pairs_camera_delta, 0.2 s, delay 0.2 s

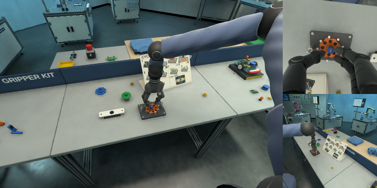R 73 53 886, 0 71 70, -97 18 -18, 27, tips 0 -26 177, 15 24 178, -15 24 178. Base. Head -13 44. Camera 747, 0 -71 -70

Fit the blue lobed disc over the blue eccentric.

position x=+0 y=-25 z=-25 rotation rx=-0.2 ry=+0.1 rz=-0.1 grip=+1 thumb thumb_x=+0 thumb_y=+0 thumb_z=+0 index index_x=+0 index_y=+0 index_z=+0 middle middle_x=+0 middle_y=+0 middle_z=+1
